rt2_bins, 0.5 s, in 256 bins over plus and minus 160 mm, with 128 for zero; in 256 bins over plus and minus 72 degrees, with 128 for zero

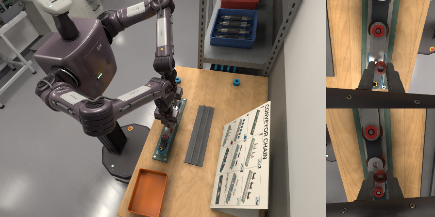R 459 -77 93, 0 0 -100, 100 0 0, 21. L 440 59 94, 0 0 -100, -100 0 0, 21. Base. Camera 692 -546 944, -28 53 -80, 94 31 -12

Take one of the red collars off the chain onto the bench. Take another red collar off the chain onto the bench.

0 172 69 103 127 128 128 255 83 112 94 128 128 128 254 128 128 128
